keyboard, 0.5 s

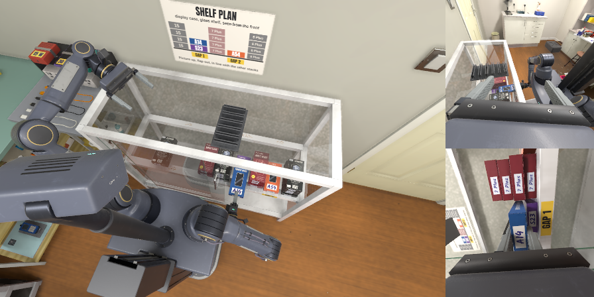R 75 1282 323, 23 0 97, -1 100 0, 29. L -307 593 510, 78 43 -46, -51 0 -86, 110. Base. Camera 1949, -1 90 45, 100 1 0

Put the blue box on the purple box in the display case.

R> d13 f4 w48 x5
